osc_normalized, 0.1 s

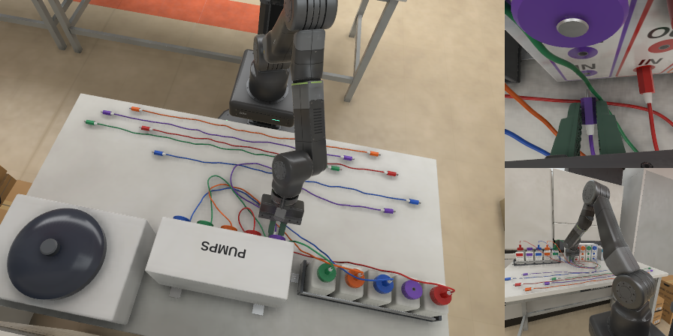R 674 120 41, 53 1 -85, 2 -100 0, 14. Base. Camera 967 61 972, -46 -4 -89, -20 98 6

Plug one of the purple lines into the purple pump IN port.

[0.031, -0.004, 0.001, -0.001, 0.015, 0.000, 1.00, 0.000, 0.000, 0.000]
